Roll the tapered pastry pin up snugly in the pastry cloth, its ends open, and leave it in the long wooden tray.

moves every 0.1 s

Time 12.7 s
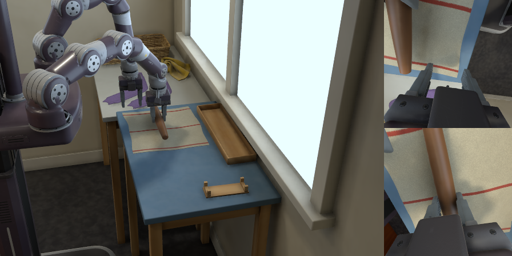C530 R469739677498600507598500522035e439640627 L440733700500600500403500478062e424609689

hold
hold
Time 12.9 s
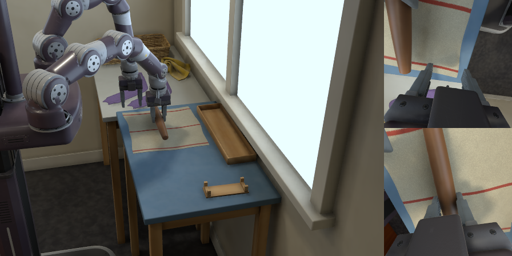C530 R469739677498600507598500522035e439640627 L440733700500600500403500478062e424609689

hold
R500499498
hold
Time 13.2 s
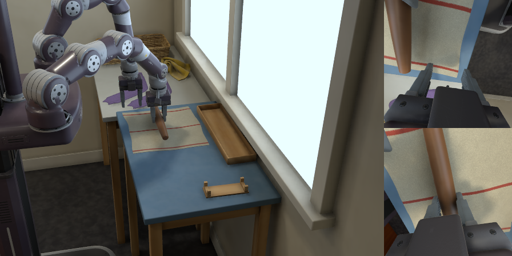C530 R469739677498600507598500522035e439640627 L440733700500600500403500478062e424609689

hold
hold
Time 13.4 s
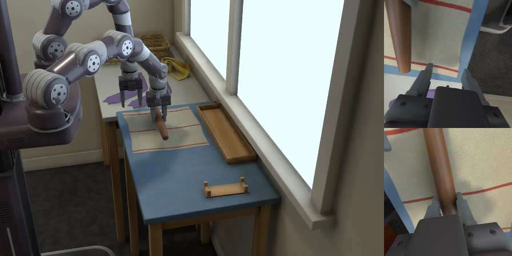C530 R469739677498600507598500522035e439640627 L440733700500600500403500478062e424609689

R498507498
R496516498500501500500
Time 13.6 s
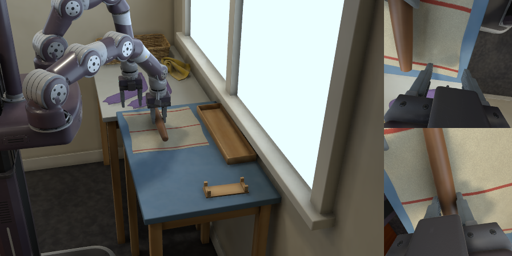C530 R469742676498600507598500522035e439641627 L440733700500600500403500478062e424609689

R497515498
R499509499500500500523
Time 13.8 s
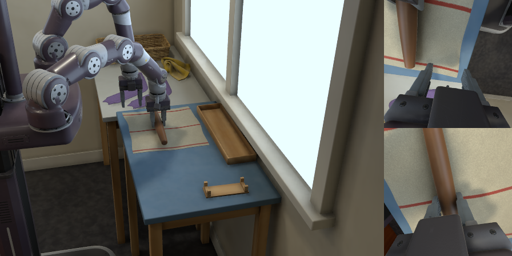C530 R469745676498600507598500521035e439644628 L440733700500600500403500478062e424609689

R499504498
hold
